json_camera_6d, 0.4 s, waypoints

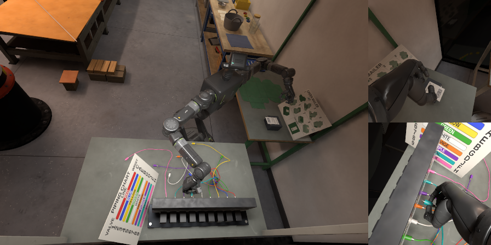R 48 430 1017, 27 79 55, -95 14 27, 2, tips 18 34 106, 18 57 108, 7 45 63, -10 43 56, -22 42 51. L 797 -167 1359, -36 74 57, -77 -58 26, 14, tips 17 -27 106, 17 -68 108, 6 -44 74, -10 -41 66, -21 -39 60. Base. Camera 2057, 15 -56 -81
{"right": {"position": [0.048, 0.430, 1.017], "rotation": [-0.135, 0.601, -0.788, -0.954, 0.135, 0.266], "gripper": 0.002, "thumb": [0.018, 0.034, 0.106], "index": [0.018, 0.057, 0.108], "middle": [0.007, 0.045, 0.063], "ring": [-0.010, 0.043, 0.056], "little": [-0.022, 0.042, 0.051]}, "left": {"position": [0.797, -0.167, 1.359], "rotation": [-0.525, 0.348, -0.777, -0.772, -0.579, 0.262], "gripper": 0.014, "thumb": [0.017, -0.027, 0.106], "index": [0.017, -0.068, 0.108], "middle": [0.006, -0.044, 0.074], "ring": [-0.010, -0.041, 0.066], "little": [-0.021, -0.039, 0.060]}, "base": [0.000, 0.000, 0.000]}

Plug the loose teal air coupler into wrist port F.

{"right": {"position": [0.049, 0.440, 1.011], "rotation": [-0.134, 0.607, -0.783, -0.955, 0.134, 0.267], "gripper": 0.000, "thumb": [0.018, 0.041, 0.103], "index": [0.019, 0.049, 0.104], "middle": [0.007, 0.045, 0.063], "ring": [-0.011, 0.042, 0.056], "little": [-0.022, 0.042, 0.051]}, "left": {"position": [0.798, -0.167, 1.359], "rotation": [-0.524, 0.347, -0.778, -0.772, -0.579, 0.262], "gripper": 0.014, "thumb": [0.017, -0.026, 0.106], "index": [0.017, -0.068, 0.108], "middle": [0.006, -0.044, 0.073], "ring": [-0.010, -0.040, 0.065], "little": [-0.021, -0.039, 0.059]}, "base": [0.000, 0.000, 0.000]}
